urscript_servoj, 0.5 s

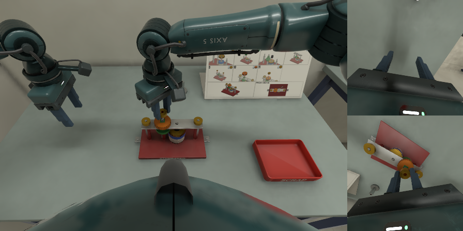R joints 99 9 -101 91 -81 80 -143, 423 33 151, 0 0 -100, -69 72 0, 26. L joints 116 60 -123 112 -82 77 -42, 419 288 151, 0 0 -100, -100 -2 0, 62. Torso joints 437. Base. Head 0 50. Camera 107 0 511, 64 0 -77, 0 -100 0
servoj([1.7315, 0.1494, -1.7661, 1.5923, -1.4188, 1.3995, -2.4889]) # right
rq_move(194) # right
servoj([2.0246, 1.0486, -2.1390, 1.9578, -1.4249, 1.3367, -0.7245]) # left
rq_move(112) # left
set_torso([0.437])
set_base([0.000, 0.000, 0.0000])
set_head([0.0000, 0.8711])

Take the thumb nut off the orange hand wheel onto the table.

servoj([1.8317, 0.3664, -1.8256, 1.7558, -1.3622, 1.3767, -1.6556]) # right
rq_move(217) # right
servoj([2.0174, 1.0156, -2.1328, 1.9641, -1.4204, 1.3264, -0.6884]) # left
